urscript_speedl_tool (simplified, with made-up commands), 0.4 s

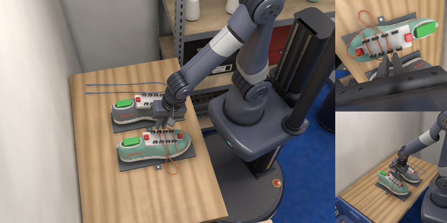R -26 1094 687, -29 96 -6, -93 -29 -21, 12. Base. Camera 1239, 0 83 56, 100 0 0

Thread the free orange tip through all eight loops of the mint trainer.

speedl(in_tool([-0.007, 0.001, 0.056, 0.00, 0.00, 0.00]), a=5)
rq_move(227)
set_base([0.000, 0.000, 0.000])
